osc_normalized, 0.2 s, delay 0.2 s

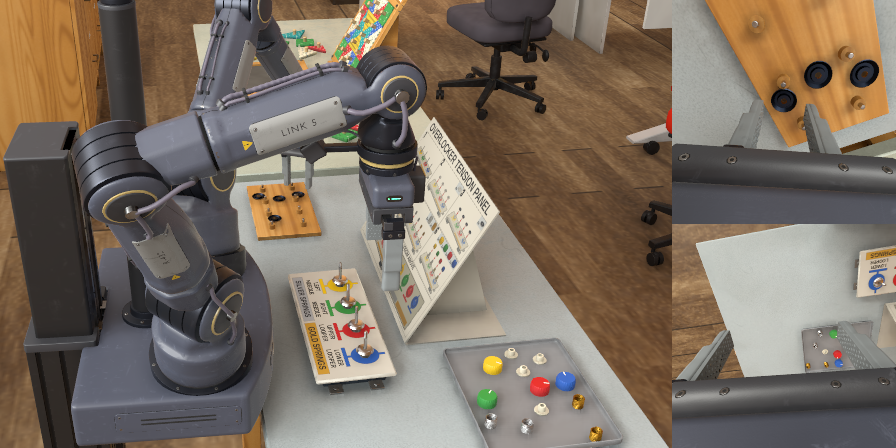R 300 -350 1269, 0 0 -100, 0 100 0, 110. L 276 584 909, 0 0 -100, -90 43 0, 42. Base. Camera 118 -1280 1839, 12 87 -49, 99 -12 1

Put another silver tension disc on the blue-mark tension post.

[0.000, -0.002, 0.000, 0.000, 0.000, 0.000, -1.00, 0.000, -0.003, -0.034, 0.000, 0.000, 0.000, 0.23, 0.000, 0.000, 0.000]
